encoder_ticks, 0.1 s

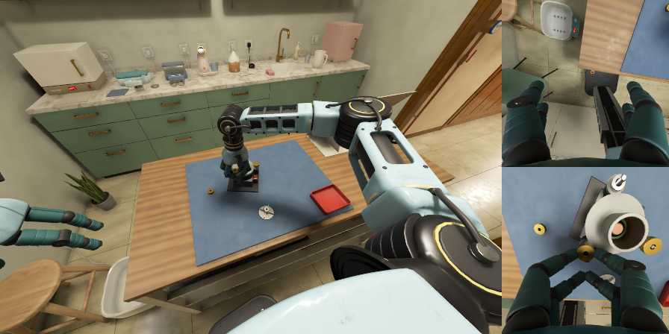R joints 95 42 -102 94 -87 81 -33, 504 -184 119, 0 1 -100, -11 -99 -1, 18, tips 18 -16 130, 19 18 131, -19 6 127, -19 -6 127. L joints 129 63 -103 126 -63 98 -27, 352 213 296, 0 0 -100, 0 -100 0, 112, tips 19 66 131, 19 -66 131, -19 -66 131, -19 66 131. Torso joints 745. Base. Head -28 47. Camera 123 -39 585, 60 -33 -73, -47 -88 0
3123,2531,893,3115,1059,2971,1674,18,18,-16,130,19,18,131,-19,6,127,-19,-6,127,3515,2764,879,3478,1333,3162,1738,112,19,66,131,19,-66,131,-19,-66,131,-19,66,131,745,0,0,2048,1726,2577

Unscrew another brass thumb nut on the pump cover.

3124,2527,892,3110,1060,2971,1687,3,18,-14,129,19,12,129,-19,3,126,-19,-5,126,3515,2764,879,3478,1332,3162,1737,112,19,66,131,19,-66,131,-19,-66,131,-19,66,131,745,0,0,2048,1728,2578
